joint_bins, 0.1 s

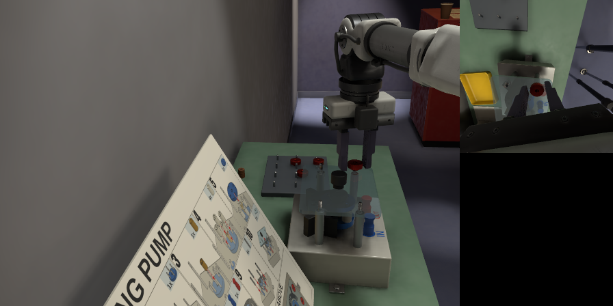R joints -61 108 77 131 68 88 0, 578 -53 995, 0 0 -100, -95 -31 0, 33. Torso joints 621. Base. Camera 645 715 1348, 19 -90 -40, -98 -18 -5

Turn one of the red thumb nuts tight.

128 129 128 128 127 127 87 77 128 128 128 128
